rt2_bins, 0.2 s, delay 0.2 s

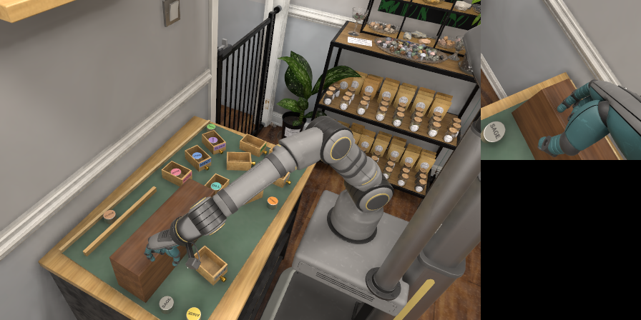R 446 411 177, 0 -1 -100, 96 28 0, 28, tips 13 11 105, 13 67 105, 5 37 62. Base. Camera 119 760 939, 29 -68 -68, -89 -45 7

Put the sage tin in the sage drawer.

0 125 133 96 129 127 126 166 128 128 128 128 128 128 128 128 128 128 128 128
